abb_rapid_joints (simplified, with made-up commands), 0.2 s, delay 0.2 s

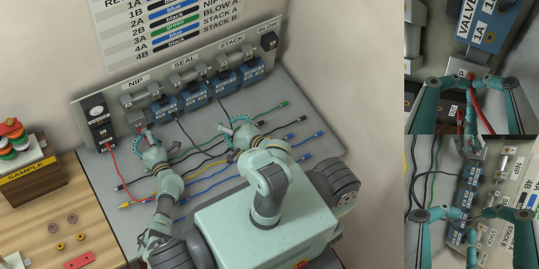R joints -7 7 -5 134 33 -73 36, 474 -164 211, 88 23 -42, 47 -23 85, 42, tips 0 -29 132, 25 14 132, -25 14 132. L joints 24 3 -46 54 78 44 -24, 655 62 76, 100 -3 -6, -6 -76 -64, 6, tips 0 10 132, 10 -6 132, -10 -6 132. Torso joints 509. Base. Camera -333 335 1761, 45 -23 -86, -47 -88 -1
T_ROB_R: MoveAbsJ [-6.5,6.8,-4.7,134.0,32.8,-72.6,35.9], v10, fine, tool0;
T_ROB_R: g_MoveTo 41.7;
T_ROB_R: Set_thumb [0.0,-28.9,132.5];
T_ROB_R: Set_index [24.8,14.2,132.4];
T_ROB_R: Set_middle [-25.1,14.5,132.1];
T_ROB_L: MoveAbsJ [24.0,2.5,-46.2,54.4,77.9,43.6,-23.9], v10, fine, tool0;
T_ROB_L: g_MoveTo 5.8;
T_ROB_L: Set_thumb [0.0,10.1,132.0];
T_ROB_L: Set_index [9.6,-6.0,132.3];
T_ROB_L: Set_middle [-9.6,-6.1,132.4];
Set_torso [509.1];
Set_base [0.0,0.0,0.0];

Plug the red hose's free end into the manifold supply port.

T_ROB_R: MoveAbsJ [-6.1,6.8,-4.8,133.5,32.9,-72.6,35.8], v10, fine, tool0;
T_ROB_R: g_MoveTo 42.1;
T_ROB_R: Set_thumb [0.0,-28.9,131.8];
T_ROB_R: Set_index [24.9,14.4,132.4];
T_ROB_R: Set_middle [-25.2,14.6,132.0];
T_ROB_L: MoveAbsJ [27.6,1.4,-46.9,48.9,76.9,42.9,-19.9], v150, fine, tool0;
T_ROB_L: g_MoveTo 5.0;
T_ROB_L: Set_thumb [0.0,-5.7,119.3];
T_ROB_L: Set_index [-11.5,6.3,112.4];
T_ROB_L: Set_middle [11.5,6.2,112.6];
Set_base [-0.3,0.0,0.0];
